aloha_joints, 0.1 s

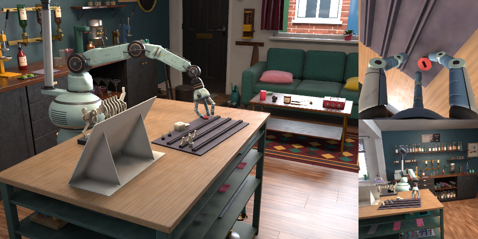R joints 75 69 45 -8 44 -148, 141 -767 38, -9 -39 -92, 18 90 -40, 51, tips 0 -34 146, 29 17 146, -29 16 147. Torso joints 307. Base. Camera -1714 -1543 683, 84 43 -32, 46 -89 0
[1.309, 1.205, 0.789, -0.147, 0.769, -2.580, 0.36, 0.000, -0.034, 0.146, 0.029, 0.017, 0.146, -0.029, 0.016, 0.147, 0.307, 0.000, 0.000, 0.000]

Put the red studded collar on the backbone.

[1.308, 1.217, 0.788, -0.149, 0.758, -2.576, 0.36, 0.000, -0.034, 0.146, 0.029, 0.017, 0.146, -0.030, 0.017, 0.146, 0.307, 0.000, 0.000, 0.000]
